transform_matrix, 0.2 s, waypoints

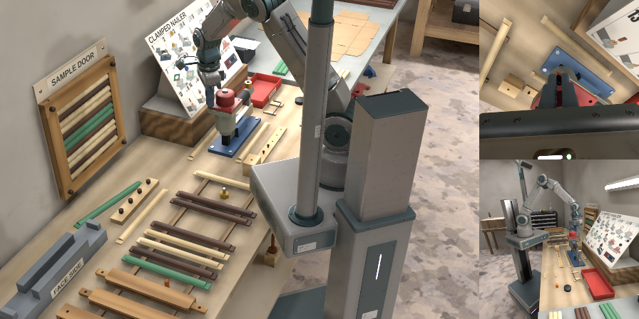R 490 243 191, 0 0 -100, 100 -1 0, 7. Base. Camera -1114 654 1179, 77 -24 -59, -31 -95 -1
matrix: 0.009 1.000 0.002 0.490 1.000 -0.009 0.000 0.243 0.000 0.002 -1.000 0.191; gripper: 0.007
base: 0.000 0.000 0.000

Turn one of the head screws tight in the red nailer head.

matrix: 0.628 0.778 0.002 0.492 0.778 -0.628 0.001 0.241 0.002 0.001 -1.000 0.190; gripper: 0.000
